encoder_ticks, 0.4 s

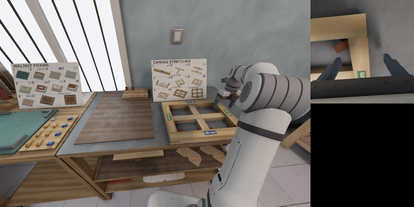R joints 17 26 80 0 75 -33, 608 -169 43, 0 0 -100, 28 -96 0, 98. Torso joints 255. Base. Camera 9 166 461, 79 15 -60, 18 -98 0
2244,2340,2956,2049,2898,1670,98,255,0,0,2048

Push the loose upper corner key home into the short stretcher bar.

2236,2355,2948,2049,2891,1678,98,255,0,0,2048
